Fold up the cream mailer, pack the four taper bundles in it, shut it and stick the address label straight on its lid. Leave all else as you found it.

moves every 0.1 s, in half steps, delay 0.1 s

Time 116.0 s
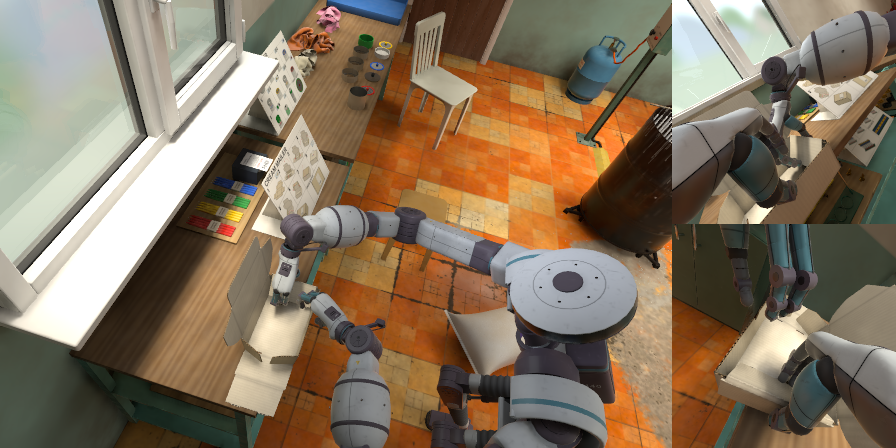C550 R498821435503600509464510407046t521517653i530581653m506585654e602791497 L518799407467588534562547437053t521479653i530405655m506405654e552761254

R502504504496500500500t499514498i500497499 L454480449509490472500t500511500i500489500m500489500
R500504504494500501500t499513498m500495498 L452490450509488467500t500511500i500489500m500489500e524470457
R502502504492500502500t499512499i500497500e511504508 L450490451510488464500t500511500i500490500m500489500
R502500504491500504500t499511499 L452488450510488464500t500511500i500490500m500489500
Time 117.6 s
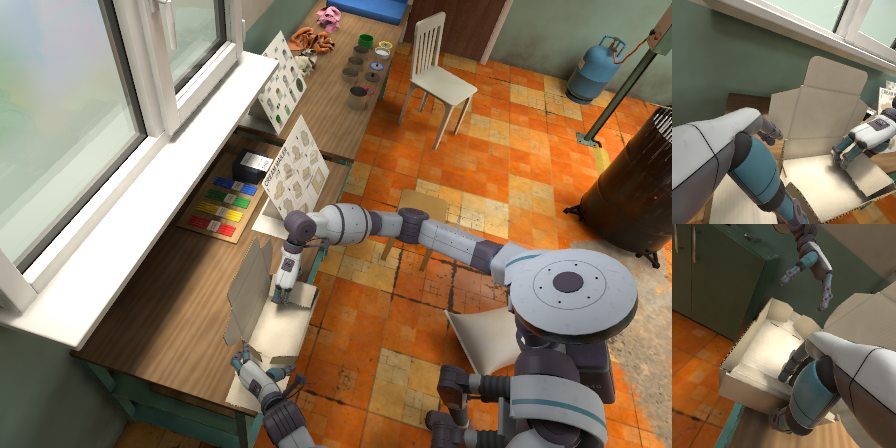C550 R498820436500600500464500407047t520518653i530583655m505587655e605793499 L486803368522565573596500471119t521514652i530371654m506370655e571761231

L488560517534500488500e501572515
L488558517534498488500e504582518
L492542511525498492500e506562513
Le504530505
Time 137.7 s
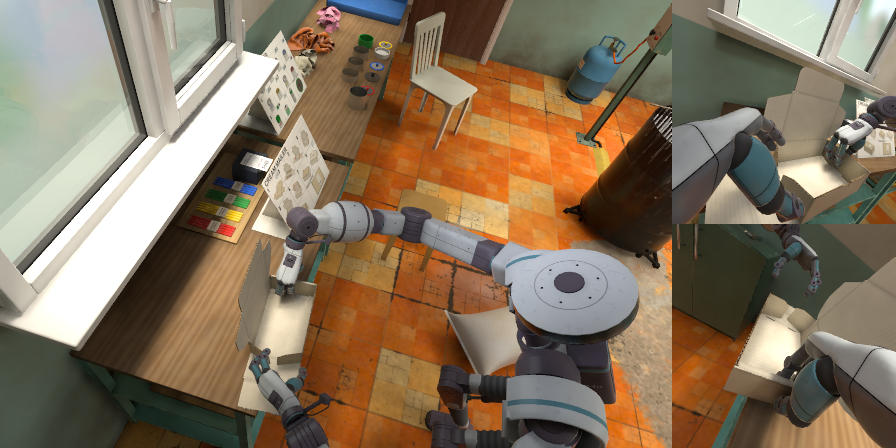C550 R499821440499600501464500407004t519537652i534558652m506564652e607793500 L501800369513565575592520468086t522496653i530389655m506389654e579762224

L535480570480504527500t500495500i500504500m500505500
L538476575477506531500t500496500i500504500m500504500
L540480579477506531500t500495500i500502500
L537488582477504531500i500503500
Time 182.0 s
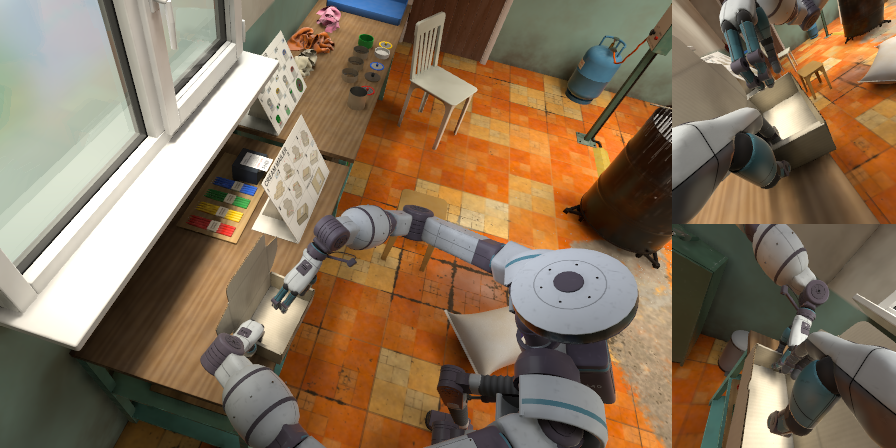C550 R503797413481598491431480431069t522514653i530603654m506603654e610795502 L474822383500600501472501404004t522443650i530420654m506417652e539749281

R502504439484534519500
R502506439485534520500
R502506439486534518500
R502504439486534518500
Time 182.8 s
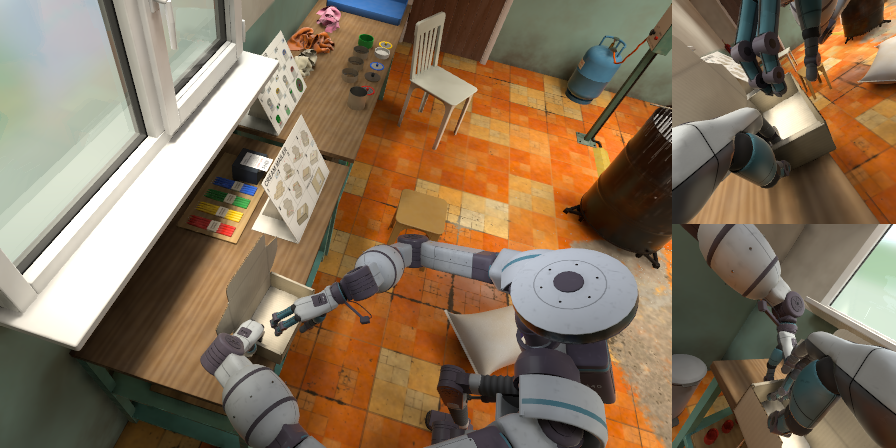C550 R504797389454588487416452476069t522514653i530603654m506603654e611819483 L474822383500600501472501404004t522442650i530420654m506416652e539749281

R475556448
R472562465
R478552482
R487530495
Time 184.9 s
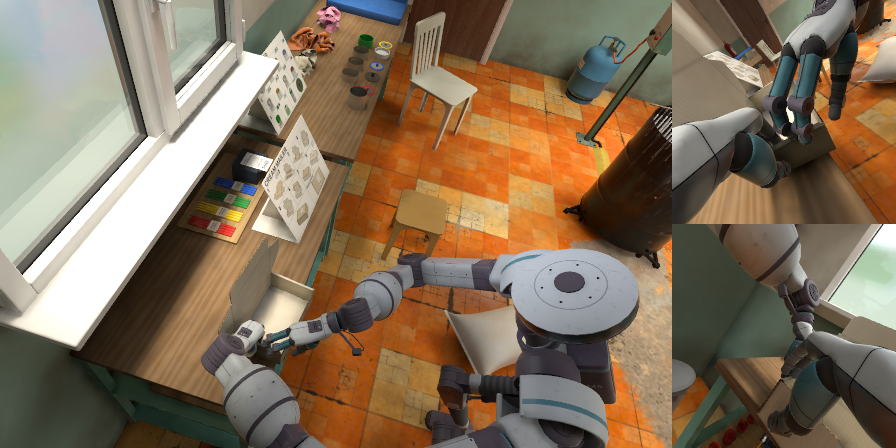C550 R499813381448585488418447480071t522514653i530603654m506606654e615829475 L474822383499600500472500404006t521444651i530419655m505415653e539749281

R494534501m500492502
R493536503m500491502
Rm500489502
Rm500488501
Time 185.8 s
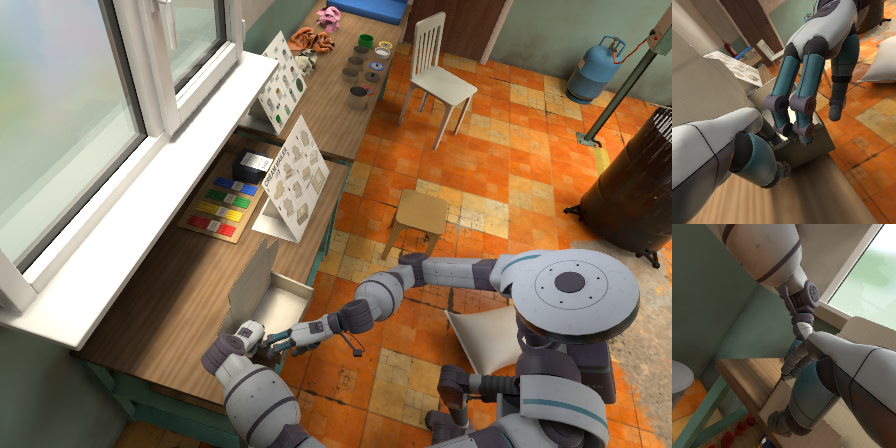C550 R499813381446584488419445480071t522514653i530603654m506607655e616830475 L474822383499600500473500404007t521444651i530419655m505415653e539749281

R491540504m500483500
Rm500482500
R492534502m500481500
R492524502m500480499
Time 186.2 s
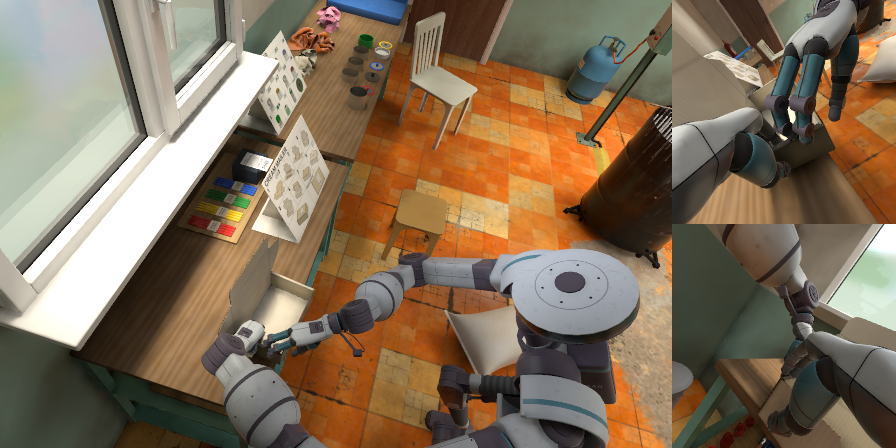C550 R499813381446583488419445479071t522514653i530603654m506607655e616830475 L474822383499600500473500404007t521444651i530419655m505415653e539749281

R492518502m500480499
R492510502m500480498
R496500502 Lt502496498m501501500
R501490502
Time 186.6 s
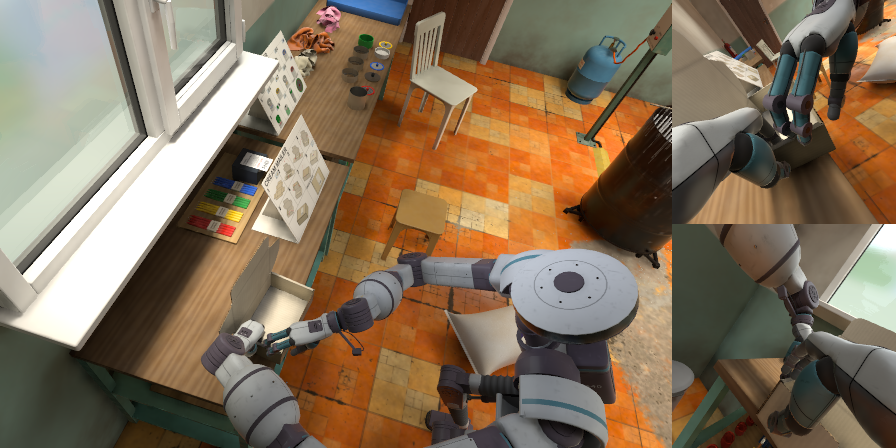C550 R499812381448585488418447480068t522514653i530603654m505601656e614828475 L474822383499600500472500404007t521444651i530419655m505415653e539749281

R506480504
R506476504m501493498 Lm500501500
R504480503m501507500e487484506
Rm500514501
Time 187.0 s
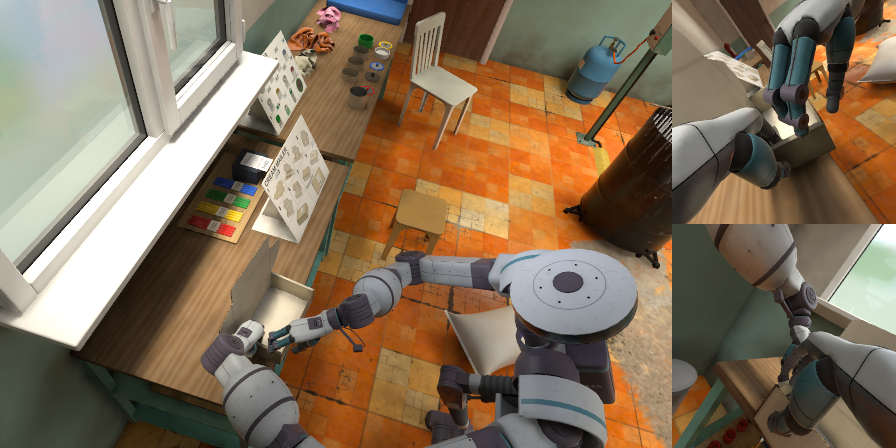C550 R500808382451586488416450480061t522514653i530603654m506587653e611826476 L474822383500600500472500404007t522444651i530419655m506415653e539749281

Rm500513501
R499502498m500508501
hold
hold
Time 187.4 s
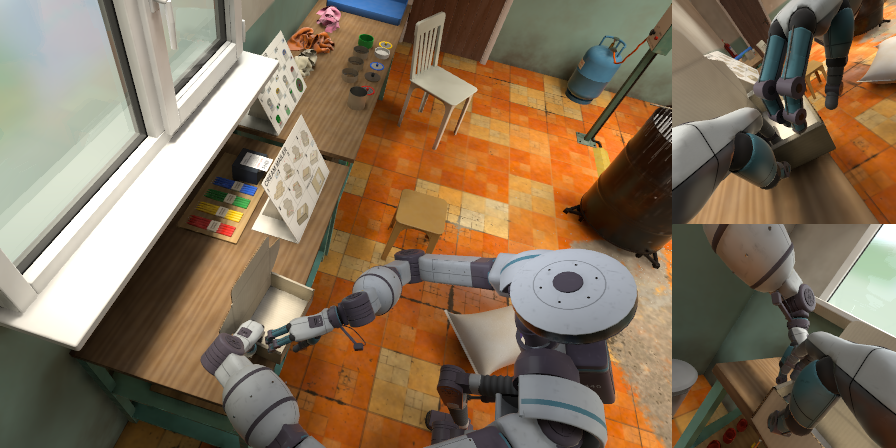C550 R500807382451587488416450480068t522514653i530603654m506601655e611825476 L474822383500600500472500404007t522444651i530419655m506415653e539749281

R522472509t500505500i500496500m500496500 Lt502489496i499508498m500503499
R545444520t500508500i500493500m500492500 Lt504480491i499515496m500507498
R558426532t500511500i500490500m500490500 Lt504477489i499517495m500508497
R555430540500502500500t500511500i500489500m500489500e507468543
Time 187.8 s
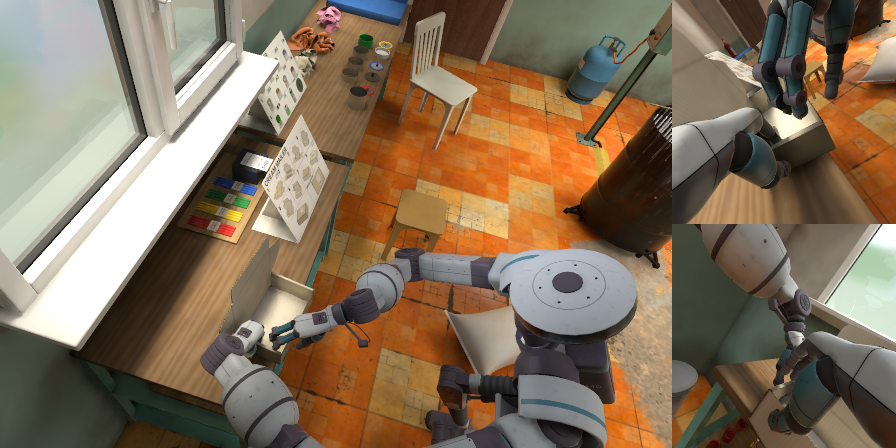C550 R506800385451587488416450480057t522519653i530597654m506596655e612823480 L474822383500600500472500404005t522443650i530419655m506416653e539749281

R551432555t500510500i500489500m500489500 L499506498
R550434572499504498500t500508500i500496500m500494500 L497504495
R550436581499504498500t500503500i500496500m500496500 L487504477
R550434582499504498500i500499500 L476504458498496501500e504498485
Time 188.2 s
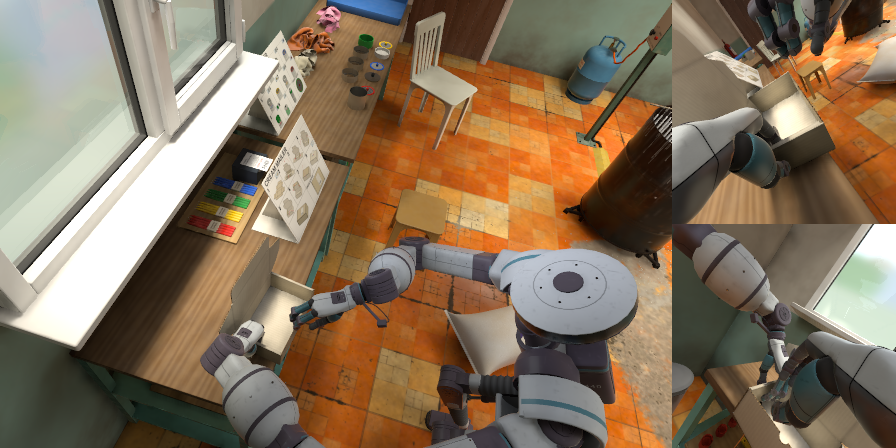C550 R516786397451586489416450482035t522531654i530587654m506585655e616816491 L474822383500600500472500404004t522442650i530419655m506416653e539749280

R550434581502504499500t500506498i500494499m500496499 L468504447500494500500e506498480
R550434581502504499500t500501500i500499500m500500499e534450566 L468504442500494500500e507500481
R550434581501504497500i500499500m500501500e537448564 L468504442e507504481
R549434583499506498500i500501501e543448562 L468504447498496501500e506502484
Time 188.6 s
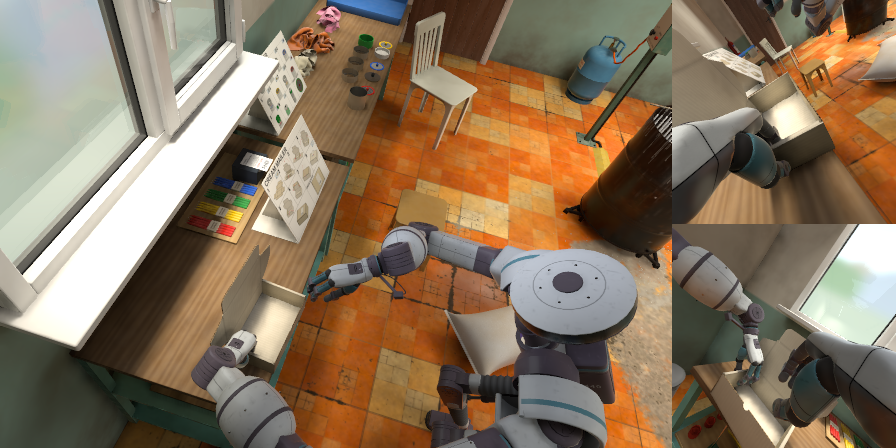C550 R526773413450586491415450484029t522534653i530583654m506583654e623807504 L468822372500600500475500403004t522442650i530419655m506416653e540749276

R549436583499508498500 L468504447498494501500e503502488
R549440583501508497500 L469504444497494499500e505502487
R548442586500510496500 L468504442498494501500e503504488
R547444589500512496500 L467504445500496500500e506506488
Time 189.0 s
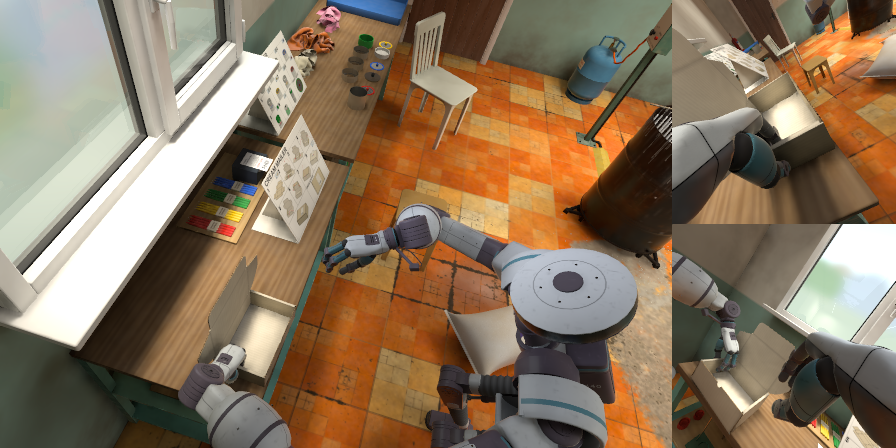C550 R536760430451587493414450488032t522532653i530584655m506584655e633797516 L462822361500600500479500402004t522442650i530419655m506416653e541750273

R545444589500514496500 L467504445500496500500e505504491
R545446589501514493500 L470504450498496501500e502502495
R545446589501514493500 L480504467498496501500
R547446589502514495500
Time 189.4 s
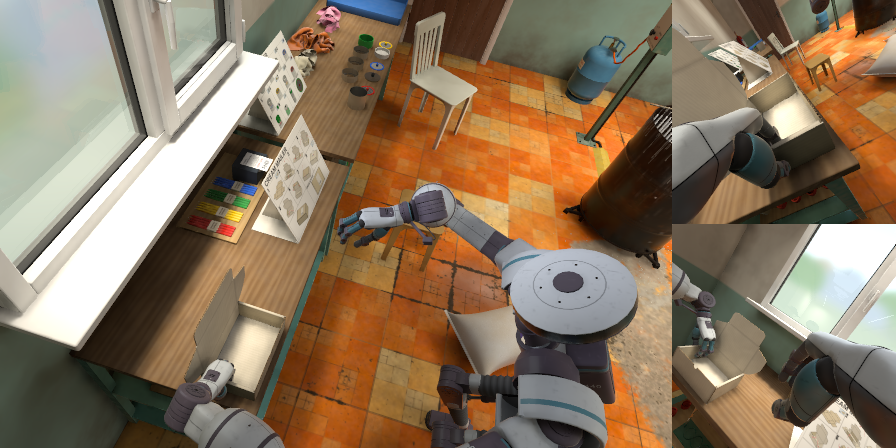C550 R545749449453588497412453496032t522532653i530584655m506584655e643787525 L456822351500600500482500402004t522442650i529419655m506416653e542751272

R546446587500514496500
R547446589500514496500 L499504498
R544446588499514494500
R541448582499514494500
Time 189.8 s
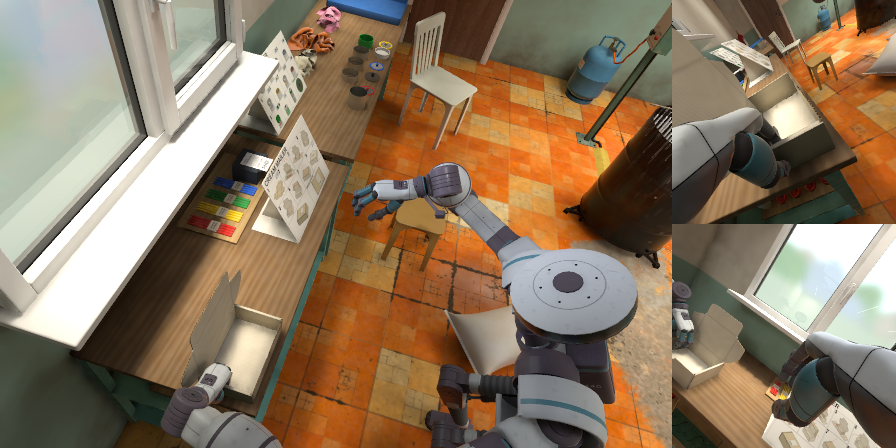C550 R554738467456590502410456505032t522532653i530584655m506584655e656778532 L456822350500600500482500402004t522442650i529419655m506416653e542751272

R528468553
R510488522
R498500501502500499500
R496500497
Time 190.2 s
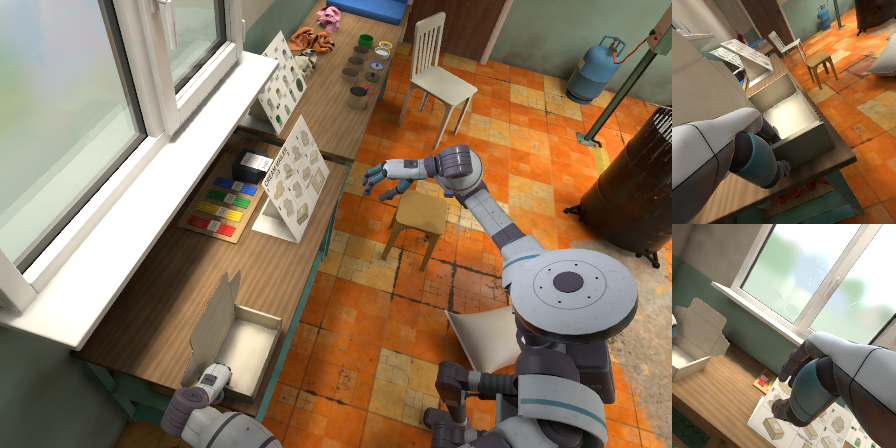C550 R559733477458591503410458509032t522532653i530584655m506584655e660775534 L456822350500600500482500402004t522442650i529419655m506416653e542751272

B501500500
B507500500
Lt504479490i500516495m500508497 B519500500
B533500500
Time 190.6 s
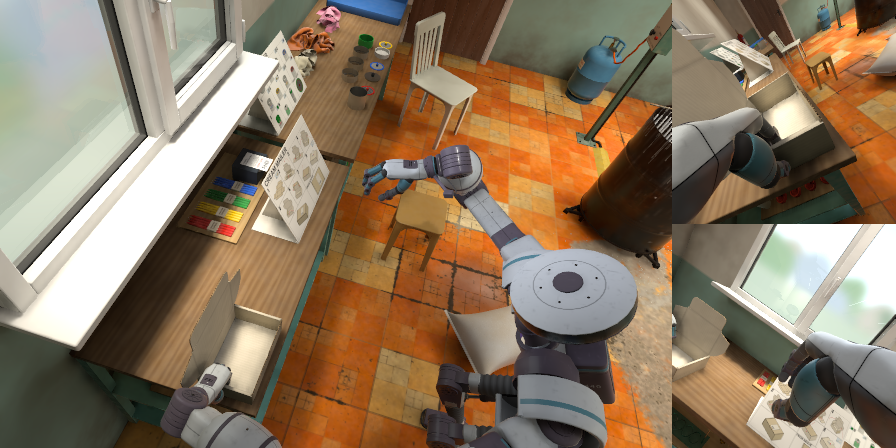C550 R558732477458591504410457509032t522532653i530584655m506584655e657775534 L455822350500600500482500402004t522442650i529419655m506416653e539751273

L493508503 B546500500
B556500500
B563500499
B567500499
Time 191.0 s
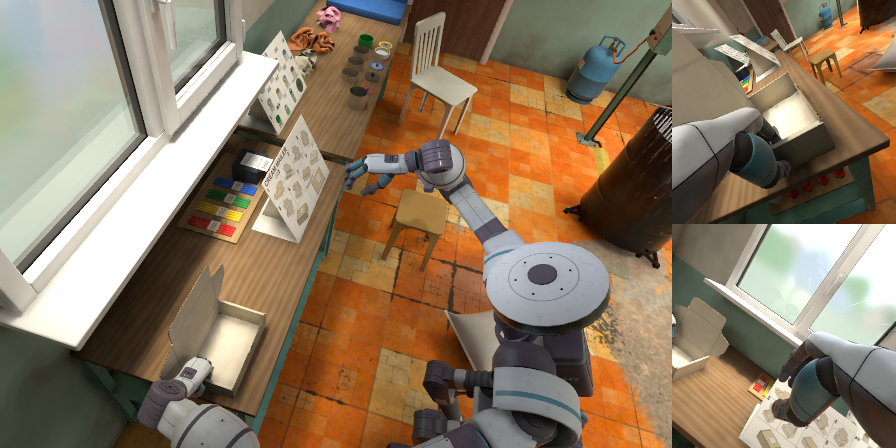C550 R539732482458591504410458509032t522532653i530584655m506584655e637775540 L436822355500600500482500402004t522443650i530420655m506416652e519751278

B567499499
B564499500
B558500500
B549500500
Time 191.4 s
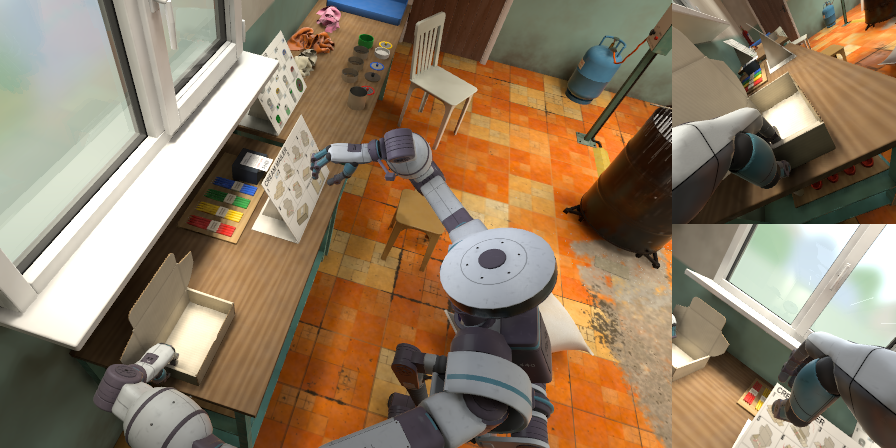C550 R513733490458591504410458509032t522532653i530584655m506584655e612775548 L410822364500600500482500402004t522443650i530420655m506417652e493751286

B537500500
B524500500
hold
hold
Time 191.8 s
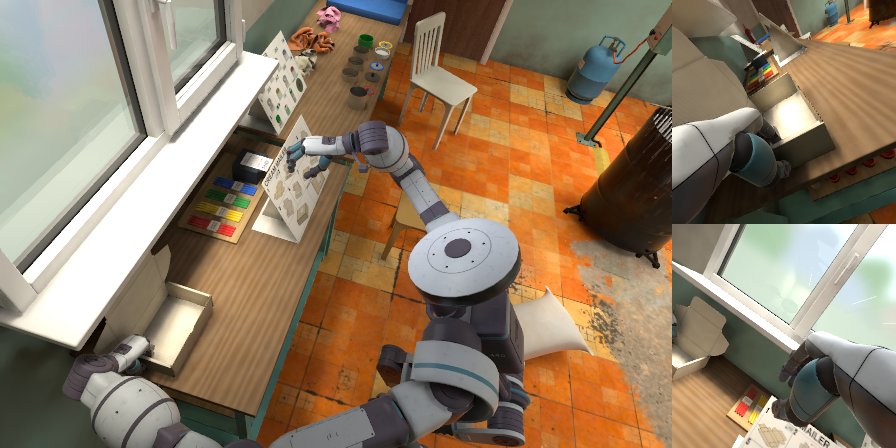C550 R499733494458591504410458509032t522532653i530584655m506584655e601775551 L396822368500600500482500402004t522443650i530420655m506417652e482750290

hold
hold
hold
hold
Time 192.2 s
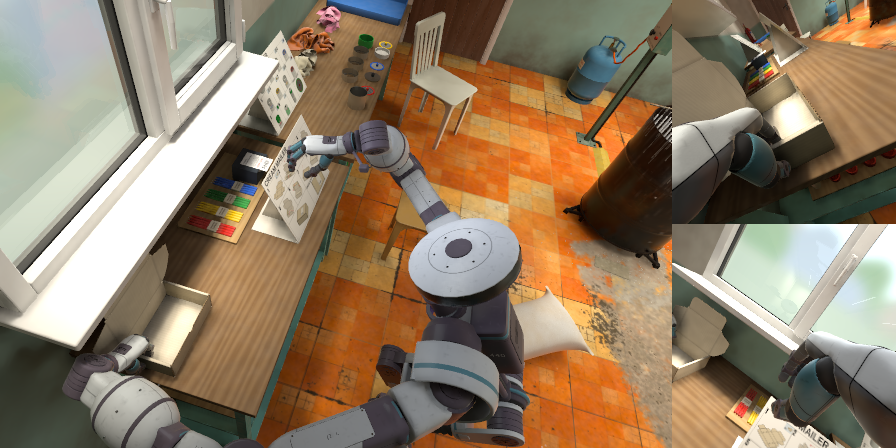C550 R500732494458591504410458509032t522532653i530584655m506584655e601775551 L397822367500600500482500402004t522443650i530420655m506417652e483751289

hold
hold
L500500500500500500500t503483493i500511497m500506497
Lt501494498i500504499m500502499
Lt500501500i500499500m500499500
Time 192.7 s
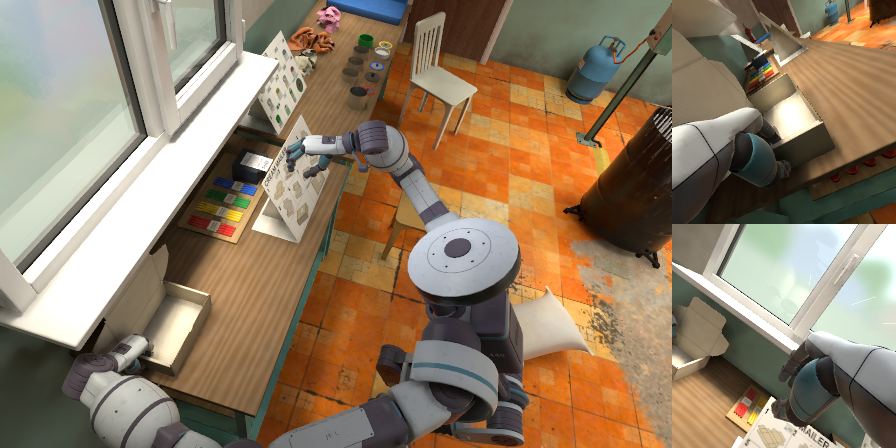C550 R500733494458591504410458509032t522532653i530584655m506584655e601775551 L397822367500600500482500402005t522443651i530419655m505417652e483751289

hold
L498502501t500501500m500499500
Li500499500
Lt500502500i500497500m500497500
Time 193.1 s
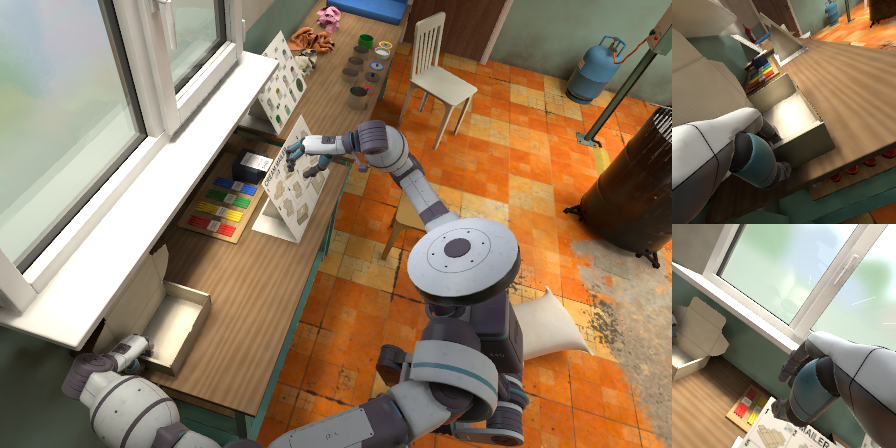C550 R500733494458591504410458509032t522532653i530584655m506584655e601775551 L397822368500600500482500402009t522445651i530417655m505415652e483751289

Lt500512501i500493500m500493501
Lt500524502i500491500m500489502
Lt500526502i500490500m500487502
Lt500522501i500490500m500487501
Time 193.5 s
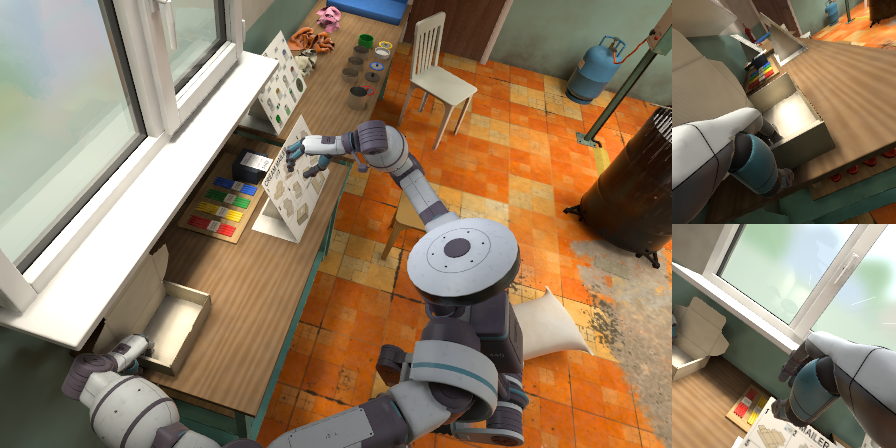C550 R500733494458591504410458509032t522532653i530584655m506584655e601775551 L397822368500600500482500402040t522466653i530408655m505404654e483751289

Lt500516500i500490500m500487500
Lt500513500i500490500m500488500
Lm500493500
Li500498500m500498500
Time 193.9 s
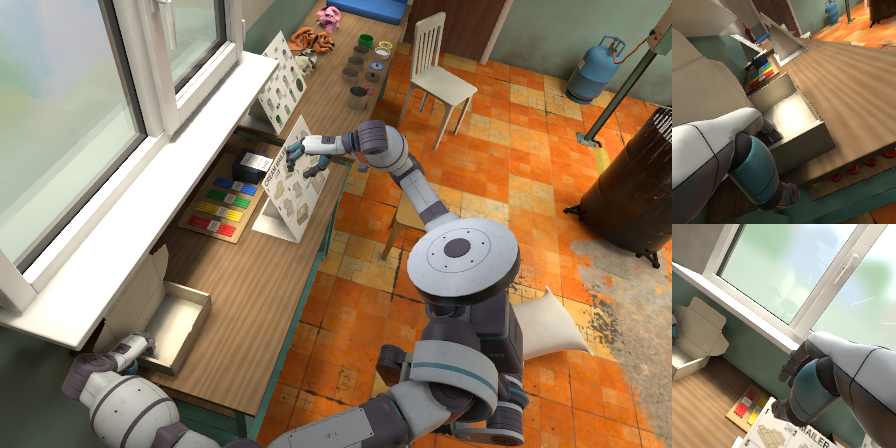C550 R500733494458591504410458509032t522532653i530584655m506584655e601775551 L397822368500600500482500402071t522484653i530396655m505389655e483751289

Lt500502500i500501500m500501500
Li500502500m500502500
Li500503500m500503500
hold
Lm500503500
Lm500503500
Lm500503500
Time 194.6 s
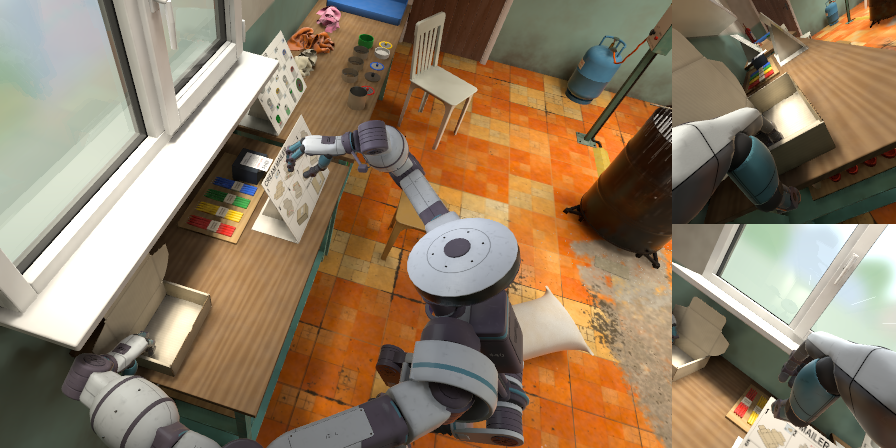C550 R500733494458591504410458509032t522532653i530584655m506584655e601775551 L397822368500600500482500402070t521486653i530398655m505392655e483751289

Lm500503500
Lm500503500
Lm500503500
L502496504502500499500
L502492508506498499500
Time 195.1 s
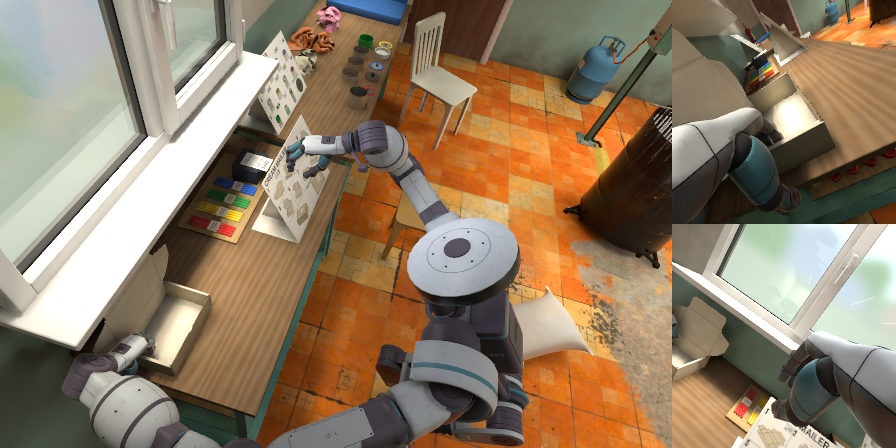C550 R500733494458591504410458509032t522532653i530584655m506584655e601775551 L397822368500600501482501402067t521486653i530398655m505397655e483751289

L500490509508498498500
L499488507510496497500
L503474501518496496500
L505458493531494494500
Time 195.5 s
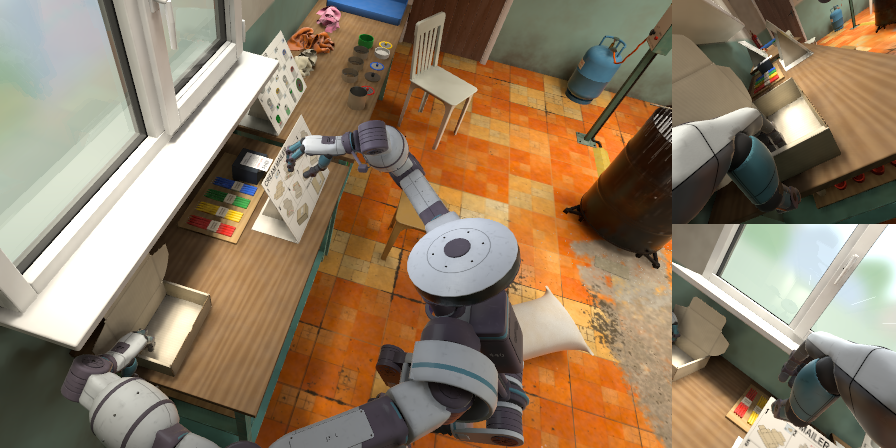C550 R500733494458591504410458509032t522532653i530584655m506584655e601775551 L397819370502600509484509402067t521486653i530398655m505398655e484752287

L512446483538492495500
L521442479538488495500
L537442480533486495500
L552446484527482496500
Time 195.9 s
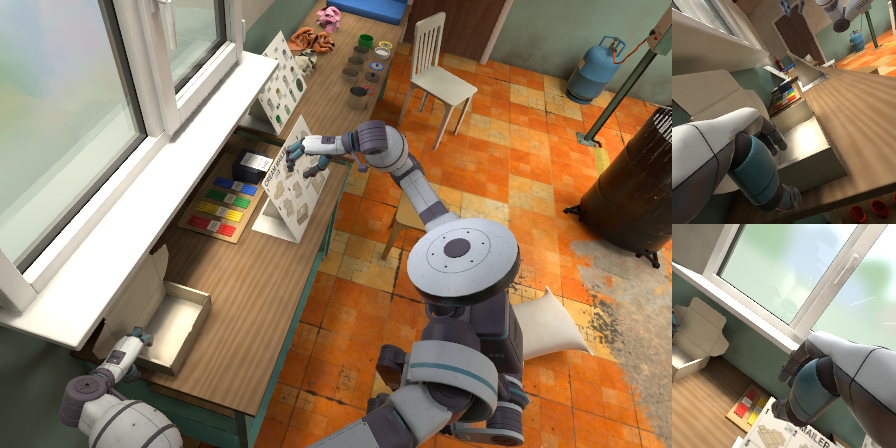C550 R500733494458591504410458509032t522532653i530584655m506584655e601775551 L401807368502594533492533406067t521486653i530398655m505398655e491756274

L579464493513478498500
L601478503499472498500
L615486509490470498500
L614488512488470499500
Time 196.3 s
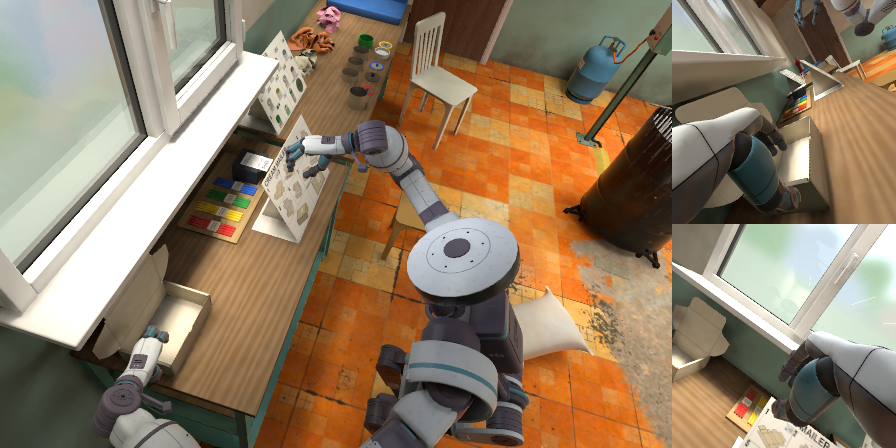C550 R500733494458591504410458509032t522532653i530584655m506584655e601775551 L419802368497594534510534407067t521486653i530399655m505398655e505753254

L605496529488476499500e546462449
L591502552489480496500e519460480
L580508575488482494500
L574510584487484495500
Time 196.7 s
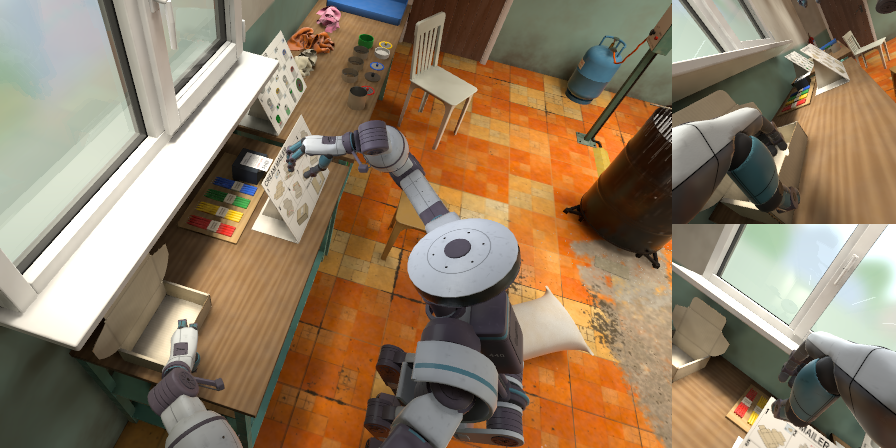C550 R500733494458591504410458509032t522532653i530584655m506584655e601775551 L438802377494596525526526407067t521486653i530398655m505398655e511745248

L572512590487486495500
L569510589487486495500e455460555
L570510591487486495500e451462564
L570510591485486496500e448466572
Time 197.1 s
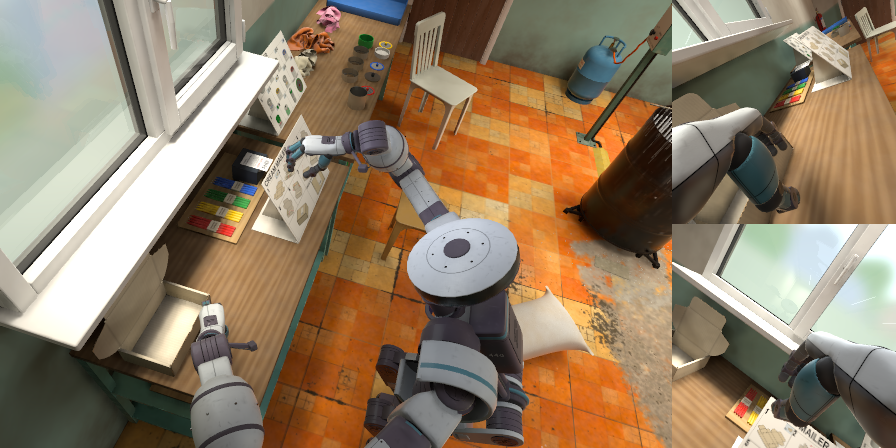C550 R500733494458591504410458509032t522532653i530584655m506584655e601775551 L452804395495599515536516408067t521486653i530398655m505398655e502738258

L570512591485486496500e446476577
L565510584487486495500e448478585
L543508553
L515500522
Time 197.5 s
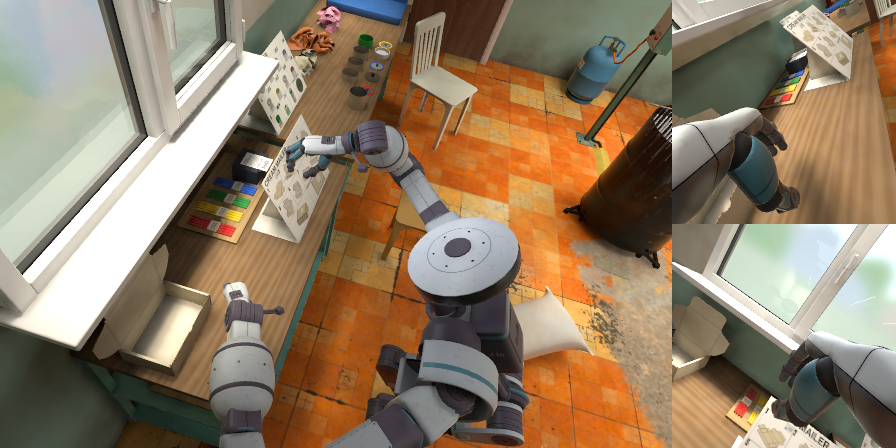C550 R500733494458591504410458509032t522532653i530584655m506584655e602774551 L464806412497600506544507410067t521486653i530398655m505398655e492733273

hold
hold
hold
hold
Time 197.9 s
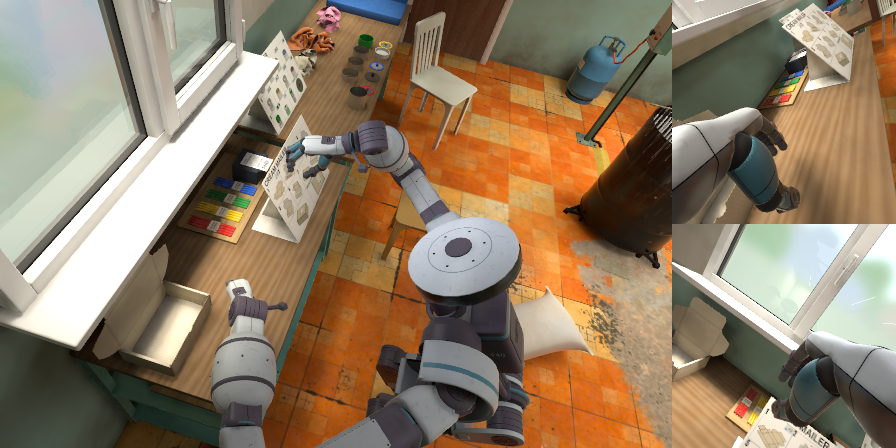C550 R500733494458591504410458509032t522532653i530584655m506584655e602774551 L464806411497600507544507411067t521486653i530398655m505398655e492734273

L502498499
L502498499
hold
hold
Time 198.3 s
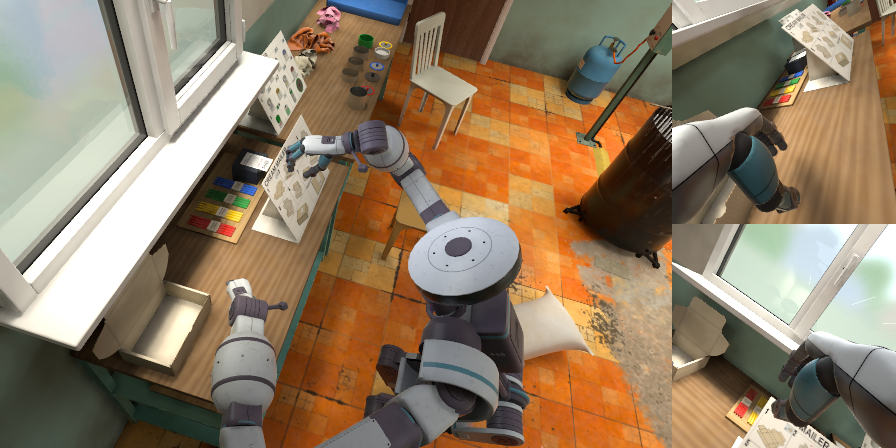C550 R500733494458591504410458509032t522532653i530584655m506584655e602774551 L464806411497600507544507410067t521486653i530398655m505398655e492734273

hold
B501499500
B503495500
B507488500
B512481500
B516476501
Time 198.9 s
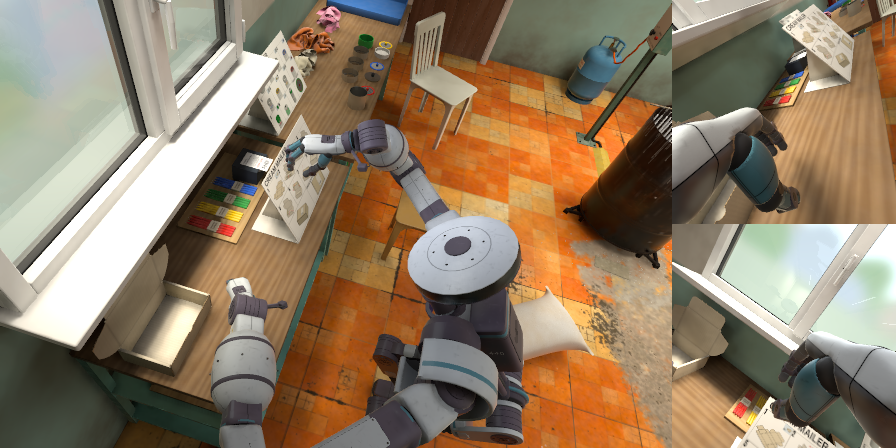C550 R499732496458591504410458509032t522532653i530584655m506584655e601774555 L463806414497600507544508411067t521486653i530399655m505398655e491734277

B519471501
B522467501
B524464500
B525463501
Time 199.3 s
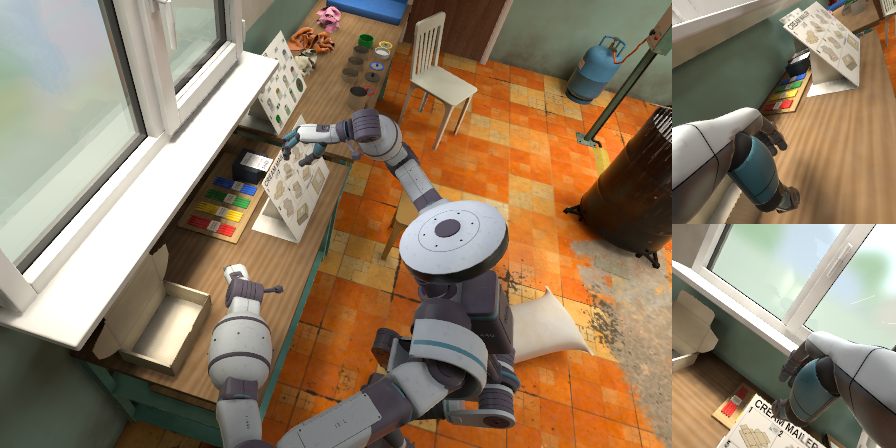C550 R494732510458591504410458509032t522532653i530584655m506584655e596774570 L459806428497600507544507411067t521486653i530398655m505398655e487734292

B525462501
B525463501
B523465500
B521468500
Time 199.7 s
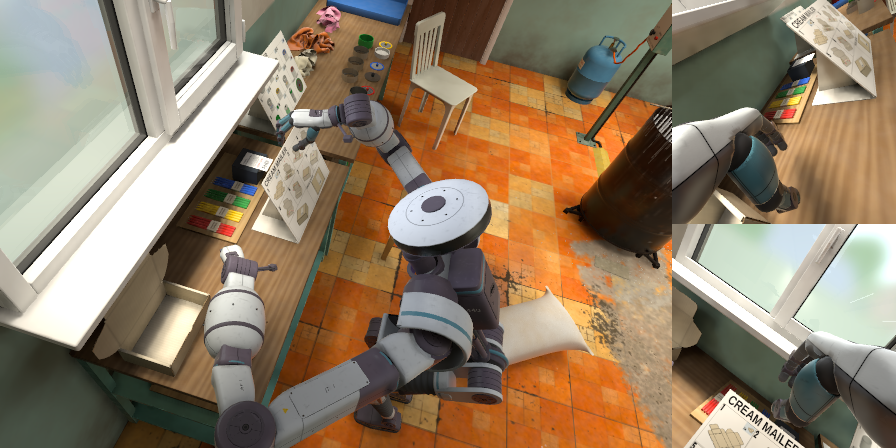C550 R488733528458591504410458509032t522532653i530584655m506584655e590774587 L453806446497600506544507411067t521486653i530398655m505398655e481734309

B519471501
B516476501
B512481500
B508488500
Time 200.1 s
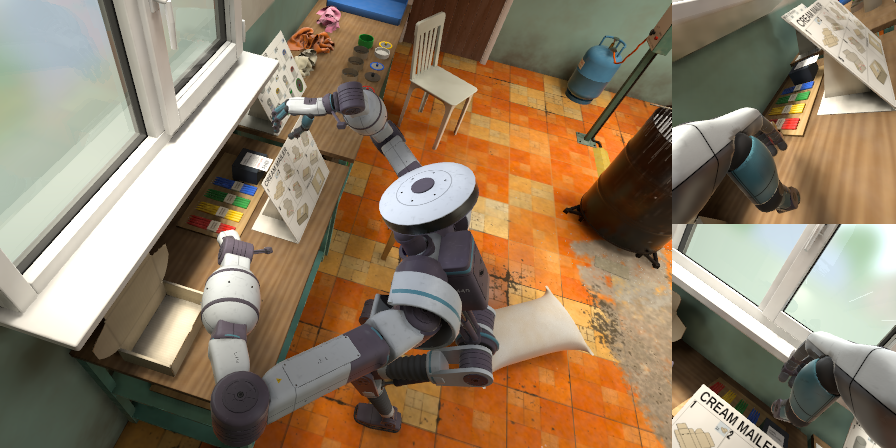C550 R484733541458591504410458509032t522532653i530584655m506584655e586774599 L449806458497600506545507411067t521486653i530398655m505398655e478734320

B504494500
hold
hold
hold
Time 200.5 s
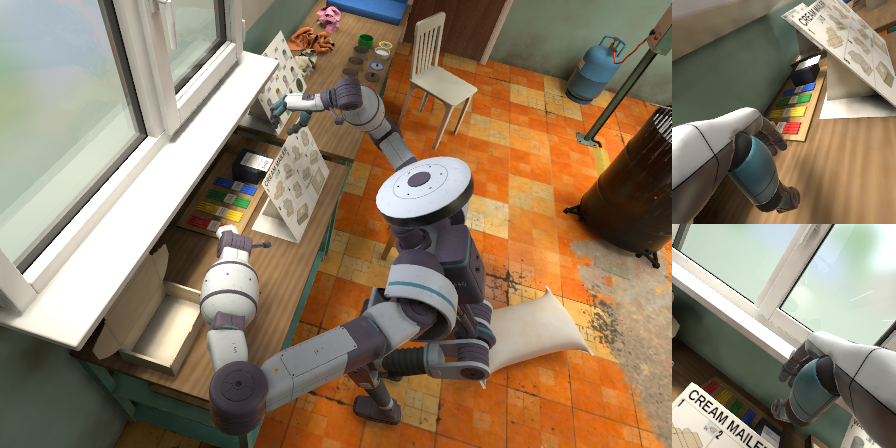C550 R484733543458591504410458509032t522532653i530584655m506584655e585774601 L448806461497600506544507411067t521486653i530398655m505398655e477734322

hold
hold
hold
Le499526498
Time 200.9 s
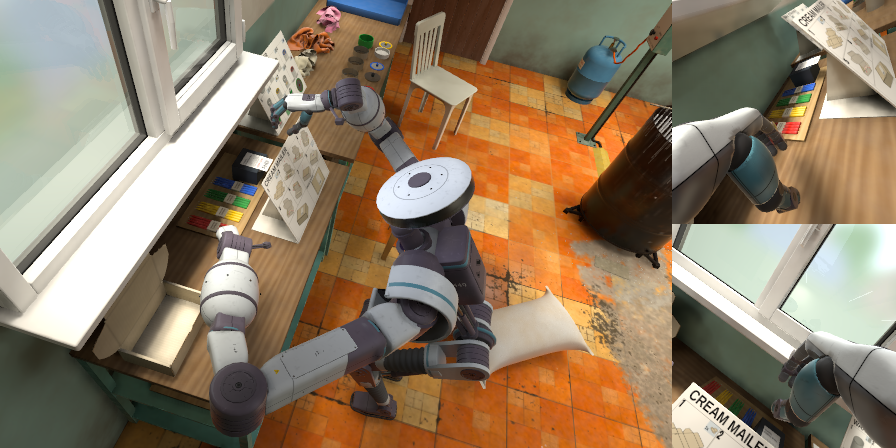C550 R484733543458591504410458509032t522532653i530584655m506584655e585774601 L448806461497600507544507411067t521486653i530398655m505398655e477734322

Le499548494
Le500556491
Le501552493
Le502552495
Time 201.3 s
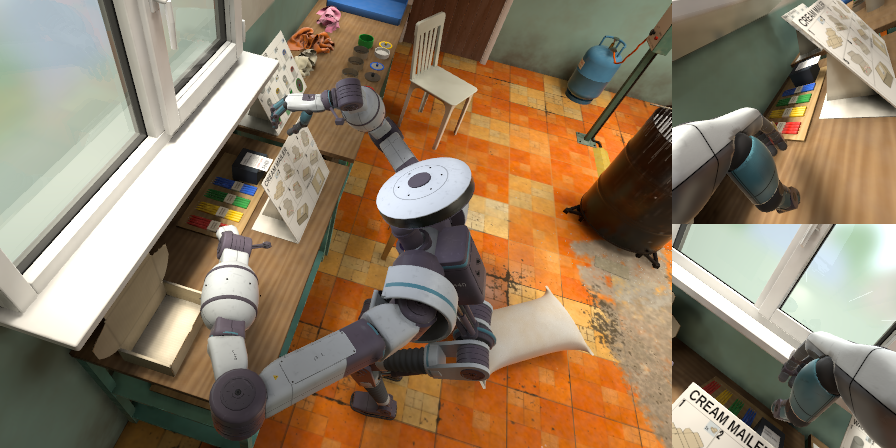C550 R484733543458591504410458509032t522532653i530584655m506584655e585774601 L448806461497600506545507411067t521486653i530398655m505398655e477744321

L500500500e502552499
Le503552496
Le503552501
L500500500e504550498
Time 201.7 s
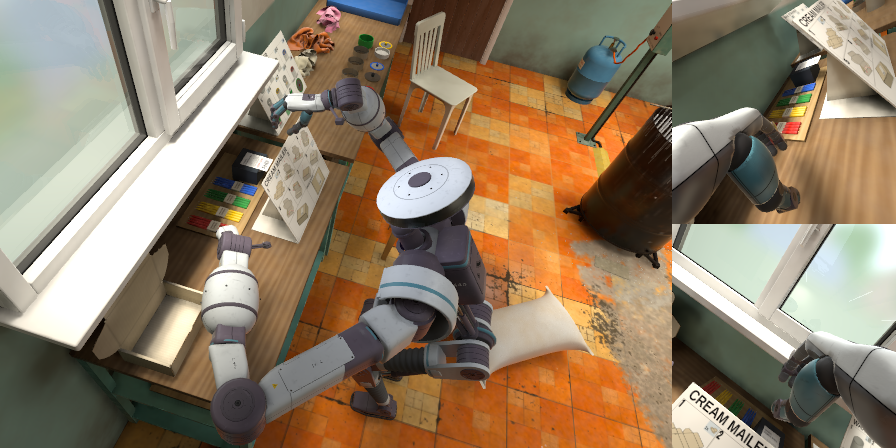C550 R484733543458591504410458509032t522532653i530584655m506584655e586774601 L448806461497600506544507411067t521486653i530398655m505398655e478754320

Le504552503
L500500500e504554505
Le505554506
Le505552506
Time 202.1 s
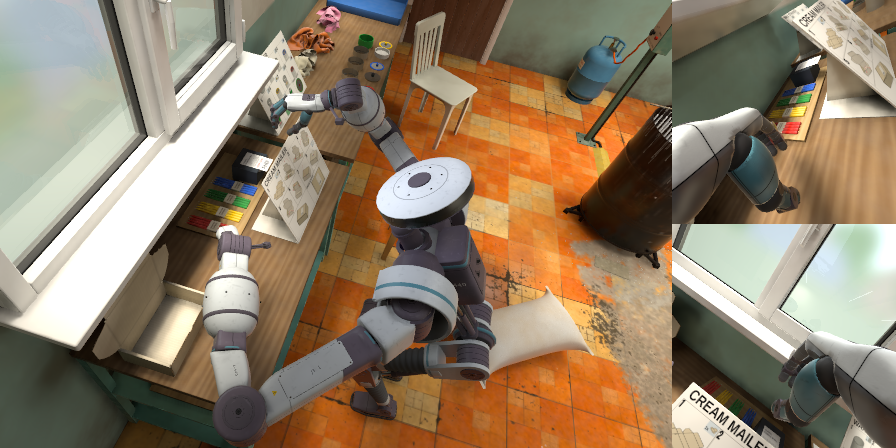C550 R484733543458591504410458509032t522532653i530584655m506584655e586774601 L448806461497600507544507411067t521486653i530398655m505398655e479765321

L499502498e505546506
Le504526503
hold
hold
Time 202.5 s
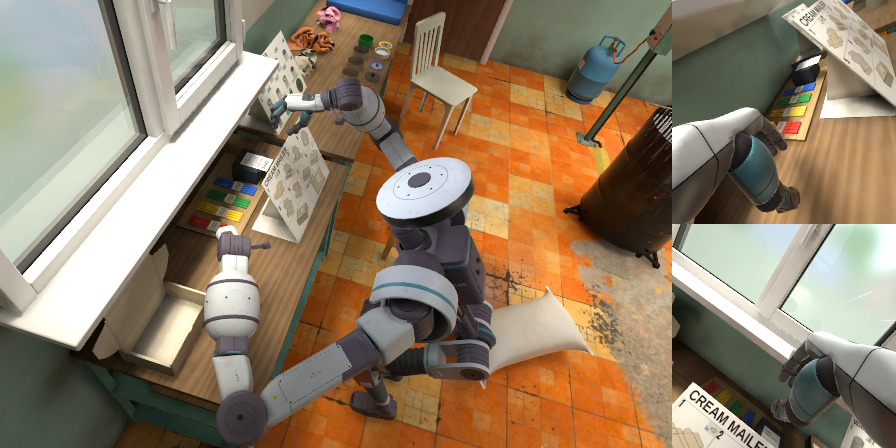C550 R483733543458591504410458509032t522532653i530584655m506584655e585774601 L448806461497600506544507411067t521486653i530398655m505398655e479771322

hold
L488506521502514499500
L474514543503530501500
L465520556503536501500
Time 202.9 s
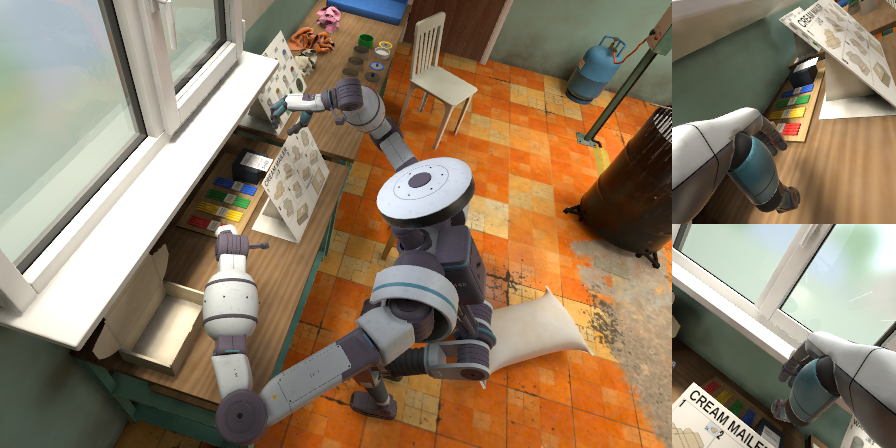C550 R484732543458591504410458509032t522532653i530584655m506584655e585774601 L446807465497600507535508407067t521486653i530399655m505398655e477772325

L464520555504536500500
L466520554504536500500
L468518553504538500500
L468518553504538500500
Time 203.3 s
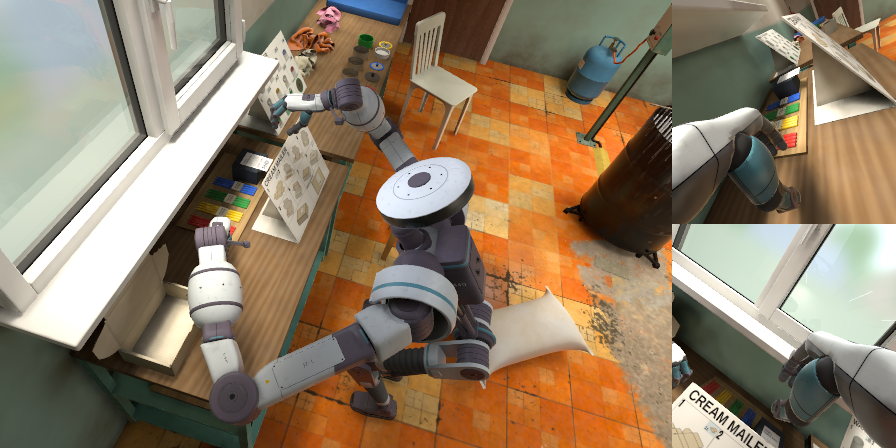C550 R484733543458591504410458509032t522532653i530584655m506584655e585774601 L439811476500600510510510401067t521486653i530399655m505398655e472775338

L466518554504536500500
L465518556501532502500e476508580
L463516557497528504500
L460510561493522503500
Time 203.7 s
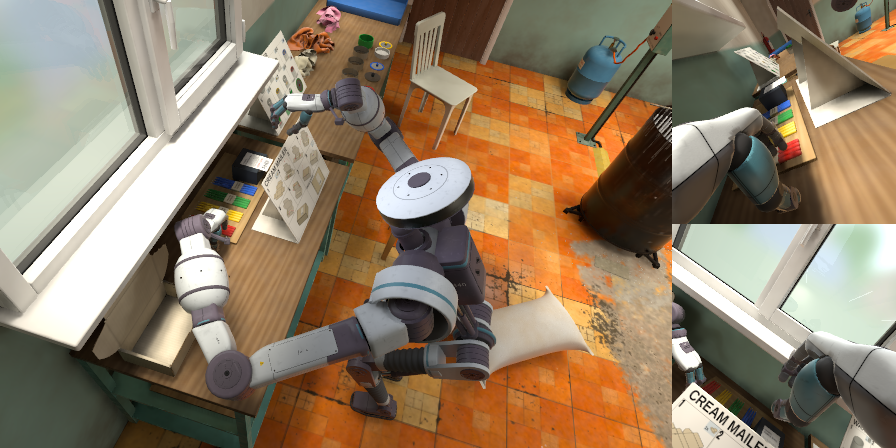C550 R483733543458591504410458509032t522532653i530584655m506584655e585774601 L431815487502599510486510401067t521486653i530399655m505398655e467778354

L459510564488516503500
L460508565486514504500
L462510560486514504500
L474504539
